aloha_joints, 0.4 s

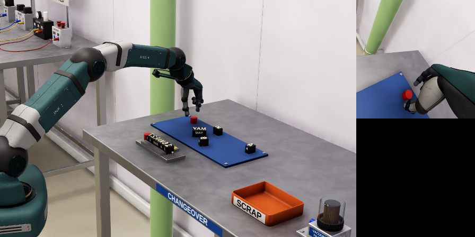R joints -35 49 55 39 -5, 668 434 55, 3 -4 -100, 78 62 0, 28, tips 16 17 124, 15 77 125, 6 43 74. Torso joints 480. Camera 161 -1451 736, 22 91 -34, 97 -23 2
[-0.603, 0.850, 0.954, 0.688, -0.088, 0.29, 0.016, 0.017, 0.124, 0.015, 0.077, 0.125, 0.006, 0.043, 0.074, 0.480]

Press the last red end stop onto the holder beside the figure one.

[-0.601, 0.860, 0.942, 0.692, -0.090, 0.25, 0.016, 0.022, 0.124, 0.015, 0.073, 0.125, 0.006, 0.043, 0.074, 0.480]
